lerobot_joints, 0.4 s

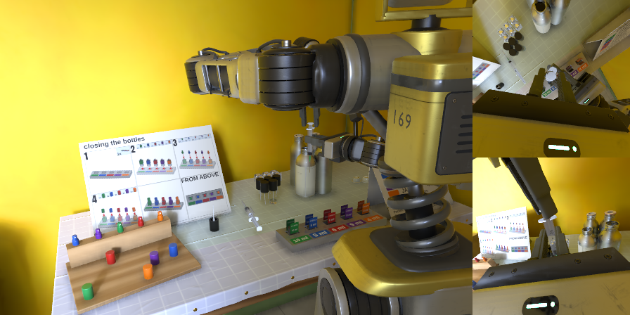R joints 21 22 -62 112 -46 -38 71, 459 47 1003, 86 50 -1, 50 -86 0, 15. L joints 87 29 -82 102 -99 86 -140, 463 51 1052, 20 -14 -97, -55 -83 1, 26. Torso joints 474. Base. Camera -532 367 1293, 94 -9 -31, -11 -99 -4
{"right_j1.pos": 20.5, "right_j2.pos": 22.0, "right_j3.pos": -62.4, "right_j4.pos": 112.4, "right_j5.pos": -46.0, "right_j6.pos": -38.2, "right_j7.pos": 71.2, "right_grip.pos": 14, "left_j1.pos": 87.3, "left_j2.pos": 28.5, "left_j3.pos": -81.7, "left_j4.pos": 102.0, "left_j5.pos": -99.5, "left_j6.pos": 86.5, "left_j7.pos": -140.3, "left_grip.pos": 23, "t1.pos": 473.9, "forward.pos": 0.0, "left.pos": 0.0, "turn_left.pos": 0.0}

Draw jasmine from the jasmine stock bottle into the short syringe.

{"right_j1.pos": 27.9, "right_j2.pos": 15.0, "right_j3.pos": -57.5, "right_j4.pos": 104.0, "right_j5.pos": -41.2, "right_j6.pos": -45.4, "right_j7.pos": 67.7, "right_grip.pos": 0, "left_j1.pos": 91.2, "left_j2.pos": 18.4, "left_j3.pos": -81.5, "left_j4.pos": 82.6, "left_j5.pos": -102.5, "left_j6.pos": 87.5, "left_j7.pos": -133.1, "left_grip.pos": 23, "t1.pos": 474.2, "forward.pos": -0.2, "left.pos": 0.0, "turn_left.pos": 0.0}
